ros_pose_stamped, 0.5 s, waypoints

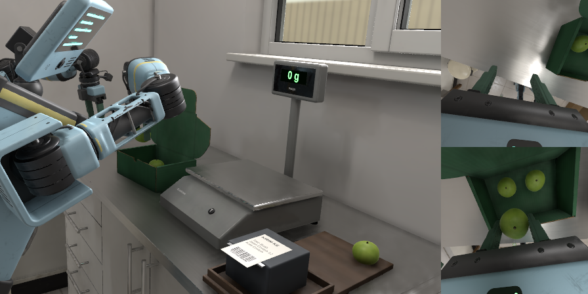R 502 71 147, 10 -1 -100, -2 -100 0, 50. L 454 293 170, 17 0 -99, 0 -100 0, 69. Base. Camera -229 -1063 464, 67 70 -25, 73 -68 5
right_pose: {position: {x: 0.5018, y: 0.0712, z: 0.1475}, orientation: {x: 0.999, y: -0.008, z: 0.048, w: 0.002}}
right_gripper: {position: 0.0504}
left_pose: {position: {x: 0.4538, y: 0.2934, z: 0.1702}, orientation: {x: -0.996, y: -0.002, z: -0.085, w: 0.000}}
left_gripper: {position: 0.0688}
base: {forward: 0.0000, left: 0.0000, turn_left: 0.000}

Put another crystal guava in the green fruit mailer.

right_pose: {position: {x: 0.5013, y: 0.0804, z: 0.1395}, orientation: {x: 0.999, y: -0.006, z: 0.047, w: 0.000}}
right_gripper: {position: 0.0482}
left_pose: {position: {x: 0.4537, y: 0.2928, z: 0.1704}, orientation: {x: -0.996, y: -0.002, z: -0.085, w: 0.000}}
base: {forward: 0.0000, left: -0.0001, turn_left: 0.000}
